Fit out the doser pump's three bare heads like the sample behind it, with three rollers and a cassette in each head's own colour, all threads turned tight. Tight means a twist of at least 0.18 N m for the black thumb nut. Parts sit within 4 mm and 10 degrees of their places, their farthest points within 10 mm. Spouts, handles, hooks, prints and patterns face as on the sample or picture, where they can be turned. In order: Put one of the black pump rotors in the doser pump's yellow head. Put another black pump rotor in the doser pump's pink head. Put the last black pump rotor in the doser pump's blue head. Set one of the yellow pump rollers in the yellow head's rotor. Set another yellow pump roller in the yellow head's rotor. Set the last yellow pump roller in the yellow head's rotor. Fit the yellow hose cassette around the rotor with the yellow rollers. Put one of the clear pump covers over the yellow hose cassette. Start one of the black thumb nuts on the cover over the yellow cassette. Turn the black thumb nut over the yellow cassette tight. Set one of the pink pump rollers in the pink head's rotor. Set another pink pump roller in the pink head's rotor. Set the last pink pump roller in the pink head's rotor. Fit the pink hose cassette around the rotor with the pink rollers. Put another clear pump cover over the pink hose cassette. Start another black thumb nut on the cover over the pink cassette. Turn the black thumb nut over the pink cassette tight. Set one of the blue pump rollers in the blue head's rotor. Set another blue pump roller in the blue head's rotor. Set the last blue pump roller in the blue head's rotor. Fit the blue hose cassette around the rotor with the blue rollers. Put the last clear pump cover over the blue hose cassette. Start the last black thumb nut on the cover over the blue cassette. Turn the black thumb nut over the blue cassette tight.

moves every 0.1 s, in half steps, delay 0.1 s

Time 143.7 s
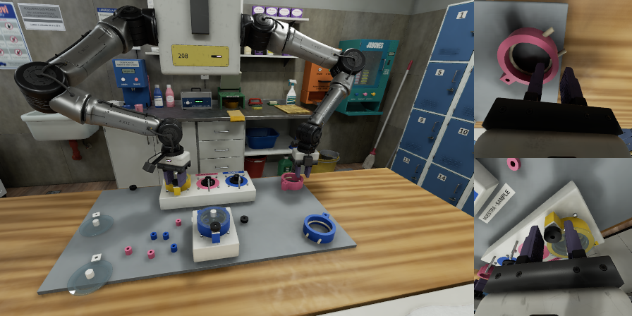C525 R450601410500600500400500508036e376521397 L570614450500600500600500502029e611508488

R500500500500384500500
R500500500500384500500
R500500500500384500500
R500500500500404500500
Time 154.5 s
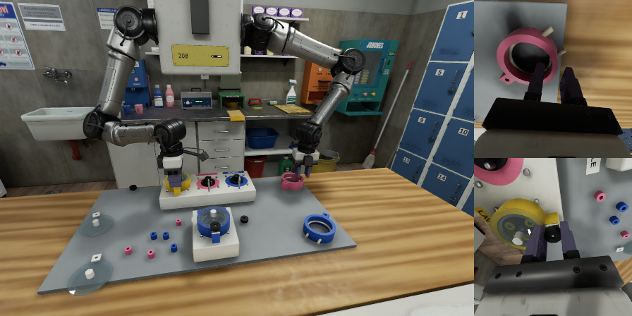C525 R450601410500600501498501400025e380566450 L570614450500600500600500502029e611508488

hold
hold
hold
R500500500498500500511
hold
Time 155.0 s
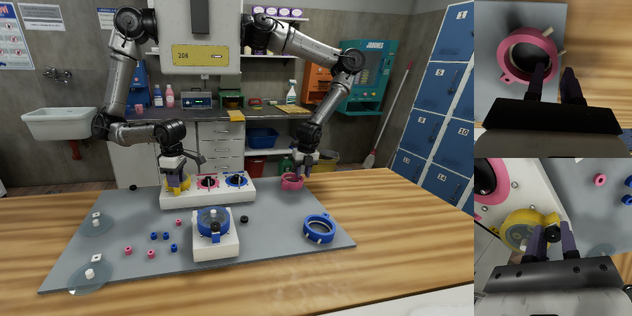C525 R450601410500600501485501401025e380566451 L570614450500600500600500502029e611508488

hold
hold
hold
hold
R500500500500478500500
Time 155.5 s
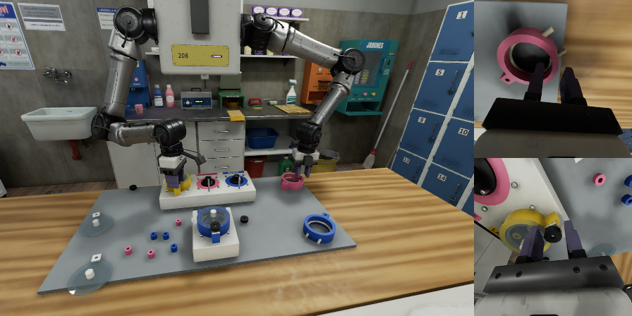C525 R450601410500600500485500401036e380566451 L570614450500600500600500502029e611508488

R500500500500436500500
R500500498498402500500e466470443
R500498498498390500500
R500498500500388500500
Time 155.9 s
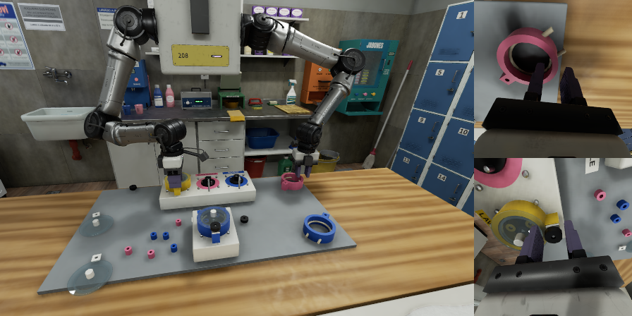C525 R450601410500600499534499406036e375561442 L570614450500600500600500502029e611508488

R500500500502386500500
R500500500502386500500e480460441
R500500500500386500500
R500498500500388500500
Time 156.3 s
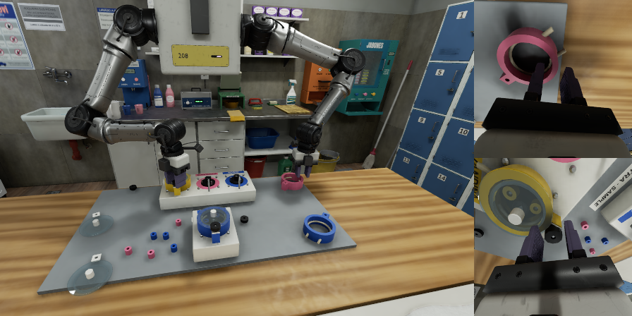C525 R450601410500600500592500460036e371553430 L570614450500600500600500502029e611508488

R500500500500386500500
R500500500500386500500e493460450
R500500500500388500500
R500498498500388500500
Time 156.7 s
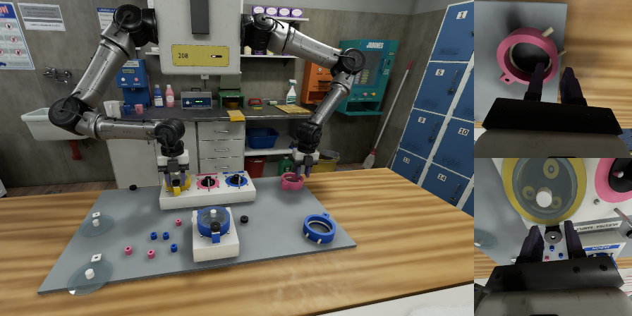C525 R450601410500600499588500548036e369546420 L570614450500600500600500502029e611508488

R500500500502386500500
R500500500500386500500
R500500500500386500500
R500498500500386500500e508460459
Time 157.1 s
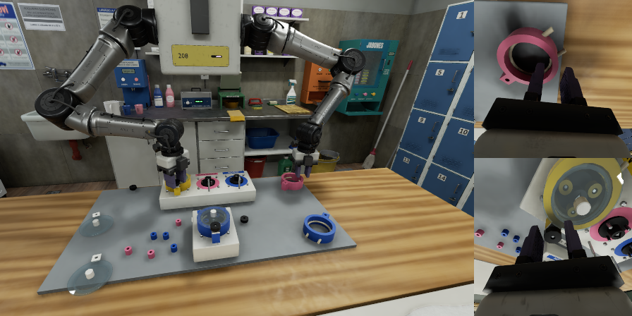C525 R450601410500600500535500594036e370538413 L570614450500600500600500502029e611508488

R500500500500386500500
R500500500500386500500
R500500500500386500500
R500498500500388500500
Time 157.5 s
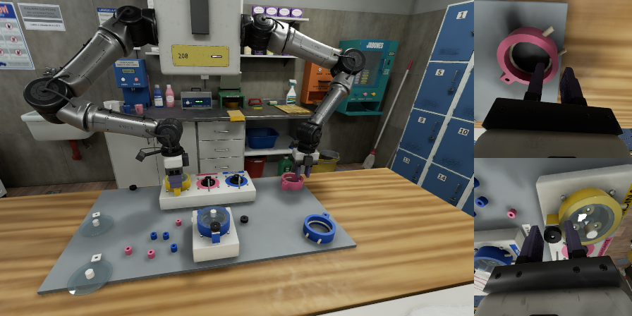C525 R450601410500600500447500584036e372531405 L570614450500600500600500502029e611508488

R500498498500386500500e519458465
R502500500500386500500
R502500500500386500500
R500500500500408500500
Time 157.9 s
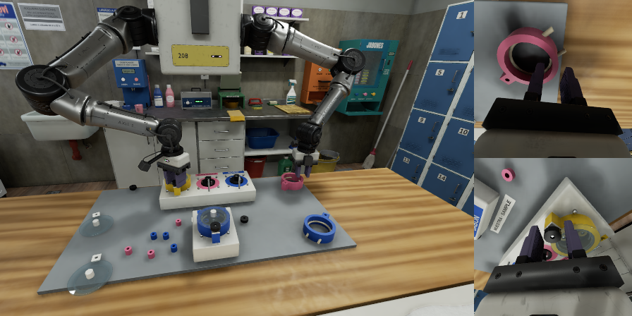C525 R450601410500600500404500529036e376522398 L570614450500600500600500502029e611508488

R498500500500450500500
hold
hold
R502500500500500500464
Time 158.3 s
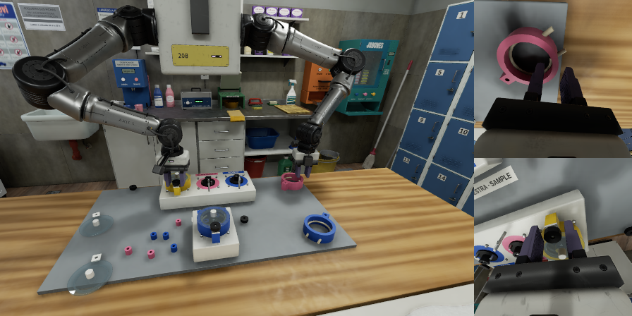C525 R450601410500600500400500497036e377520397 L570614450500600500600500502029e611508488

hold
R500500500
hold
hold
